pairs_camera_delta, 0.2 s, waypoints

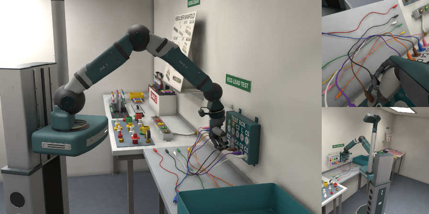R 255 172 1310, 42 84 -35, -19 46 87, 1, tips 18 35 106, 19 56 108, 6 46 62. Base. Camera 575, 0 -98 -22

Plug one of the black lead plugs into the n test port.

position x=+5 y=-1 z=+1 rotation rx=-0.1 ry=+0.0 rz=-0.1 grip=-1 thumb thumb_x=+0 thumb_y=+7 thumb_z=-3 index index_x=+2 index_y=-9 index_z=-6 middle middle_x=+0 middle_y=+0 middle_z=+0
